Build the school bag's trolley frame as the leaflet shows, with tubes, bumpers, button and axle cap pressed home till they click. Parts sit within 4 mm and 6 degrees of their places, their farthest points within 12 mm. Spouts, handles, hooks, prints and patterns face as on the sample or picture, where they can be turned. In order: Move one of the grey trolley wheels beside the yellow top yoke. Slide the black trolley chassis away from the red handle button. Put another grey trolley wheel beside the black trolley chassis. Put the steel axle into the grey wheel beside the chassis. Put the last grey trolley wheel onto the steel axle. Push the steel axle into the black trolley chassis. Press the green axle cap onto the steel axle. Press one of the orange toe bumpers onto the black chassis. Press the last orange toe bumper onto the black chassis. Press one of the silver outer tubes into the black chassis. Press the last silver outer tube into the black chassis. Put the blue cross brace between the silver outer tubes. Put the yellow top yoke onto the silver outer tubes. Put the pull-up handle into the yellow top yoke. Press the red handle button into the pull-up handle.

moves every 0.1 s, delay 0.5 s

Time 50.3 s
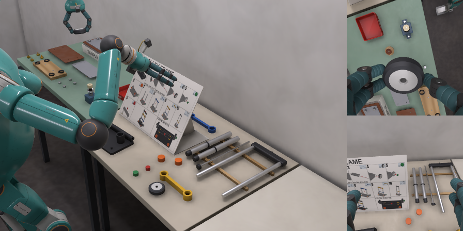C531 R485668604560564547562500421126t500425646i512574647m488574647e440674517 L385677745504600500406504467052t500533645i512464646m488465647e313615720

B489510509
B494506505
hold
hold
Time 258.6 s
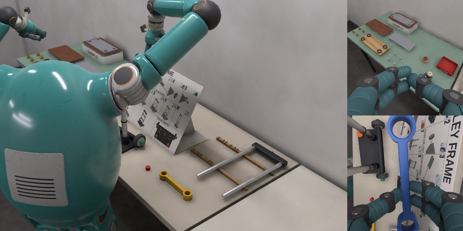C531 R479678652491599507571502570006t500489645i512512646m488512646e527609586 L356669698520564574597500474000t500512644i512500645m488500645e301683624

R459501505499500499500 Lt500497499i500502499m500502499
R469500504 Lt500504502i500497502m500497502
R484499502 Lt500505502i500496502m500496502
R495500500
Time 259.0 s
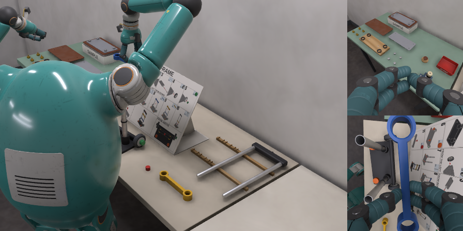C531 R456678654494600505571501570006t500489645i512512646m488512646e512603598 L356669698520565574597500474000t500511643i512501644m488501644e301684625

R500500500 Lt500499500i500500499m500501500
Lt500492497i500505497m500505497
Lt500488494i500509495m500509495
Lt500490495m500508496
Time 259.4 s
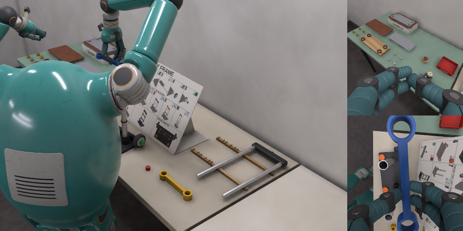C531 R440678656495600504572500570006t500489645i512512646m488512646e498601606 L356669698520564574597500474000t500511643i512501645m488501644e301683624

R501503494 Lt500497499i500503499m500502499
R501508484501500499500 Lt500505502i500497502m500497502
R501513475
R502516469501501498500e505492490
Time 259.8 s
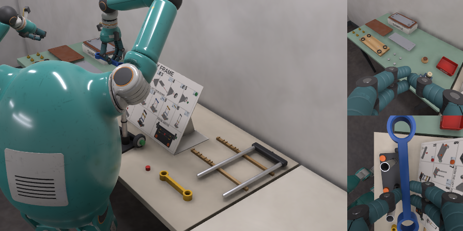C531 R439678656495600504572501570006t500489645i512512646m488512646e497602607 L356668698520564574597500474000t500510643i512501644m488501644e301683624

R502518470501501498500e503493492 Lt500499500i500500501m500501500
R501519473501500498500e501495495 Lt500493497i500505497m500505497
R501520481e499498499 Lt500488494i500509495m500509495
R500518491 Lt500490495
